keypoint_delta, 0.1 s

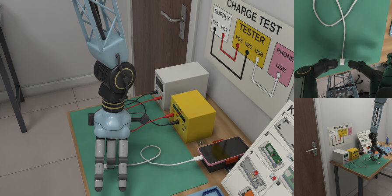R -107 656 570, -10 98 -15, 11 -14 -98, 25, tips 0 -25 158, 30 125 156, 0 23 160, -30 124 157. Camera 692, 0 60 80, 100 0 0

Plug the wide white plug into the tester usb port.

R500502499500501505501500496t500500500i500499500m500500500r500499501
